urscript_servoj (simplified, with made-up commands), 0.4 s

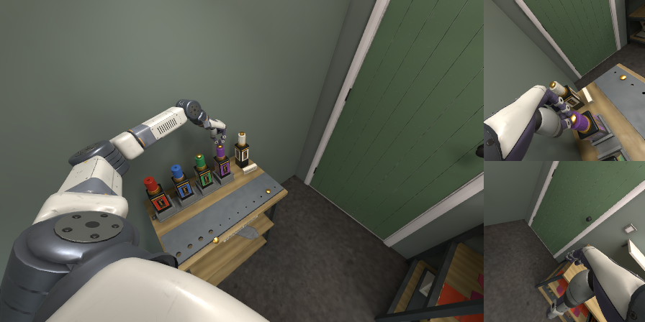R joints -1 142 -33 122 -32 7 163, 427 -456 392, 0 0 -100, 100 0 0, 96, tips 15 -12 123, 21 106 124, 4 106 125, -13 107 122, -28 104 102. L joints 46 64 -40 76 82 -58 -20, 610 475 266, 0 0 -100, -94 34 0, 0, tips 15 -38 124, 24 -52 126, 6 -51 125, -10 -41 65, -21 -39 60. Torso joints 850. Base. Head 32 44. Camera 120 44 765, 61 38 -69, 53 -85 0
right: servoj([-0.0257, 2.4722, -0.5820, 2.1320, -0.5664, 0.1200, 2.8503])
right: rq_move(0)
right: set_thumb([0.015, -0.012, 0.123])
right: set_index([0.021, 0.106, 0.124])
right: set_middle([0.004, 0.106, 0.125])
right: set_ring([-0.013, 0.107, 0.122])
right: set_little([-0.028, 0.104, 0.102])
left: servoj([0.7992, 1.1150, -0.7055, 1.3242, 1.4379, -1.0150, -0.3451])
left: rq_move(255)
left: set_thumb([0.015, -0.038, 0.124])
left: set_index([0.024, -0.052, 0.126])
left: set_middle([0.006, -0.051, 0.125])
left: set_ring([-0.010, -0.041, 0.065])
left: set_little([-0.021, -0.039, 0.060])
set_torso([0.850])
set_base([0.000, 0.000, 0.0000])
set_head([0.5586, 0.7680])

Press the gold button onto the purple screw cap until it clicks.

right: servoj([-0.0356, 2.4766, -0.5738, 2.1305, -0.5637, 0.1178, 2.8546])
left: servoj([0.7804, 1.0989, -0.7074, 1.2975, 1.4389, -0.9911, -0.3677])
left: set_thumb([0.015, -0.045, 0.123])
left: set_index([0.023, -0.048, 0.125])
left: set_middle([0.006, -0.048, 0.124])
set_base([0.000, 0.000, -0.0003])
